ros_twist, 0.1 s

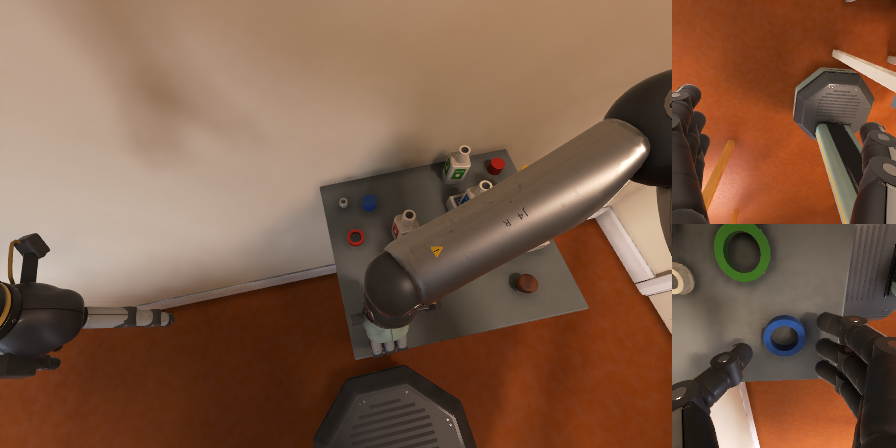R 367 0 36, 0 0 -100, -100 0 0, 53, tips 0 -36 145, 23 35 147, 0 35 147, -23 35 146. L 411 381 277, 0 0 -100, 0 -100 0, 126, tips 0 76 145, 23 -74 147, 0 -74 147, -23 -74 147. Base. Camera 295 65 707, 41 -4 -91, -22 -97 -6

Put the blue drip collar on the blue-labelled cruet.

right_twist: {linear: {x: 0.010, y: 0.003, z: -0.056}, angular: {x: 0.00, y: 0.00, z: 0.00}}
right_gripper: {position: 0.046}
right_thumb: {thumb_x: 0.000, thumb_y: 0.030, thumb_z: 0.000}
right_index: {index_x: 0.000, index_y: -0.040, index_z: 0.000}
right_middle: {middle_x: 0.000, middle_y: -0.030, middle_z: 0.000}
right_ring: {ring_x: 0.000, ring_y: -0.040, ring_z: 0.000}
left_twist: {linear: {x: 0.000, y: 0.000, z: 0.000}, angular: {x: 0.00, y: 0.00, z: 0.00}}
left_gripper: {position: 0.126}
left_thumb: {thumb_x: 0.000, thumb_y: 0.000, thumb_z: 0.000}
left_index: {index_x: 0.000, index_y: 0.000, index_z: 0.000}
left_middle: {middle_x: 0.000, middle_y: 0.000, middle_z: 0.000}
left_ring: {ring_x: 0.000, ring_y: 0.000, ring_z: 0.000}
cmd_vel: {linear: {x: 0.000, y: 0.000}, angular: {z: 0.00}}
